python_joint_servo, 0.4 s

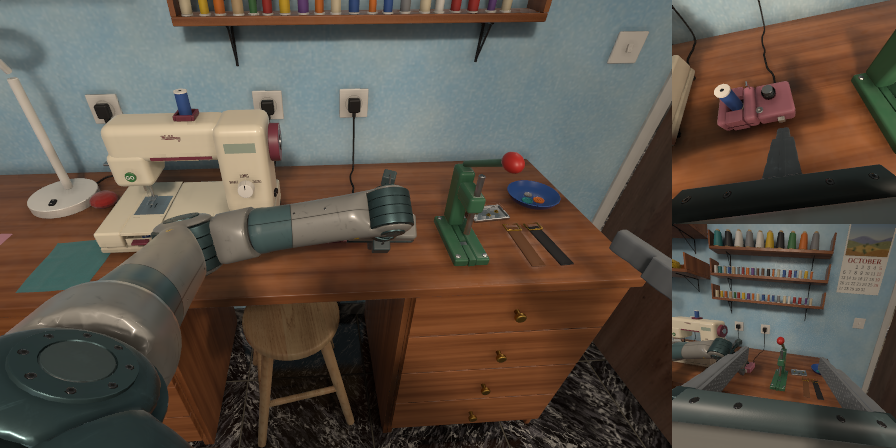R joints 39 19 -18 137 -131 69 14, 583 -18 324, 61 79 -7, 79 -62 -5, 128. L joints 49 50 -52 113 -151 103 84, 653 420 29, 45 41 -79, 67 -74 -1, 0. Torso joints 594. Camera 120 59 573, 59 53 -61, 66 -75 0
right.servo_j([0.675, 0.336, -0.319, 2.391, -2.283, 1.203, 0.244])
right.gripper.move(0.128)
left.servo_j([0.851, 0.879, -0.906, 1.974, -2.633, 1.790, 1.474])
left.gripper.move(0.000)
torso.move(0.594)

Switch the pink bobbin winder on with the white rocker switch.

right.servo_j([0.674, 0.336, -0.319, 2.390, -2.283, 1.202, 0.243])
left.servo_j([0.845, 0.889, -0.899, 1.963, -2.625, 1.759, 1.462])
